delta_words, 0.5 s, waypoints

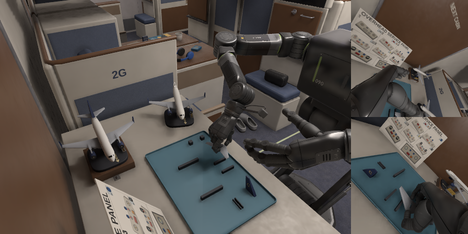R 157 632 624, -2 100 -2, -73 -3 -68, 19, tips 17 23 106, 17 69 108, 6 45 64, -10 41 58, -21 41 53. L 194 328 385, -47 16 86, 80 -34 50, 96, tips 15 12 123, 21 -106 124, 4 -106 125, -13 -107 122, -28 -104 102. Base. Camera 694, -2 60 80, 100 3 0

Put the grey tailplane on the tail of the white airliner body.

R left 20 up 9 away 51 cw 14 close 15t500502499i501496498m500500500r500500500l500501499 L right 0 tipaway 0t500500500 B500500500
